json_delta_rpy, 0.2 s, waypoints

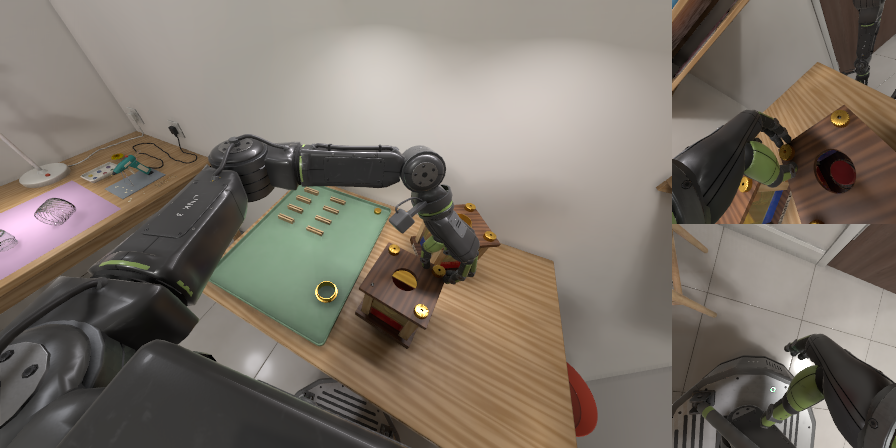R -63 -311 445, 37 52 -77, -37 -67 -64, 96, tips 15 -12 123, 21 106 124, 4 106 125, -13 107 122, -28 104 102. L 391 -98 1016, 0 1 -100, 28 96 1, 31, tips 15 -24 124, 24 -70 126, 6 -70 125, -10 -40 66, -21 -39 60. Base. Head 19 48. Camera 95 25 1423, 63 22 -74, 32 -95 0

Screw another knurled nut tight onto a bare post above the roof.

{"right": {"position": {"x": 0.0, "y": -0.1, "z": 0.0}, "rotation": {"roll": 0.0, "pitch": -0.3, "yaw": 0.0}, "index": {"index_x": 0.0, "index_y": -0.1, "index_z": 0.0}, "ring": {"ring_x": 0.0, "ring_y": -0.1, "ring_z": 0.0}}, "left": {"position": {"x": -1.9, "y": -0.6, "z": 0.0}, "rotation": {"roll": -0.2, "pitch": 0.2, "yaw": 36.7}, "thumb": {"thumb_x": -0.1, "thumb_y": 0.8, "thumb_z": 0.0}, "middle": {"middle_x": 0.0, "middle_y": 0.7, "middle_z": -0.1}, "ring": {"ring_x": 0.0, "ring_y": 0.1, "ring_z": 0.0}, "little": {"little_x": 0.5, "little_y": 0.0, "little_z": -0.5}}, "base": {"forward": 0.0, "left": -0.1, "turn_left": 0.1}, "head": {"pan": -0.5, "tilt": -0.1}}
